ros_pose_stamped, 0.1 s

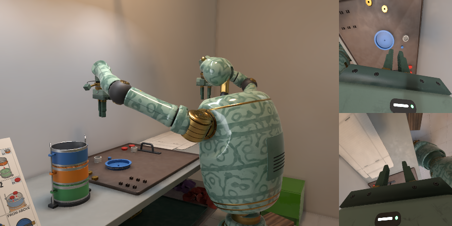R 464 -355 307, -1 0 -100, -100 -1 1, 36. L 610 302 257, 0 1 -100, 99 -17 0, 14. Base. Camera -521 1127 462, 65 -75 -14, -76 -65 1
right_pose: {position: {x: 0.4640, y: -0.3549, z: 0.3074}, orientation: {x: 0.709, y: -0.705, z: -0.002, w: 0.003}}
right_gripper: {position: 0.0358}
left_pose: {position: {x: 0.6099, y: 0.3024, z: 0.2570}, orientation: {x: -0.766, y: -0.643, z: -0.003, w: 0.003}}
left_gripper: {position: 0.0137}
base: {forward: 0.0000, left: 0.0000, turn_left: 0.000}

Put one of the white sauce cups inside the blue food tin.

right_pose: {position: {x: 0.4639, y: -0.3543, z: 0.3077}, orientation: {x: 0.709, y: -0.705, z: -0.002, w: 0.003}}
left_pose: {position: {x: 0.6112, y: 0.3024, z: 0.2531}, orientation: {x: -0.771, y: -0.637, z: -0.002, w: 0.003}}
base: {forward: 0.0000, left: 0.0001, turn_left: 0.000}
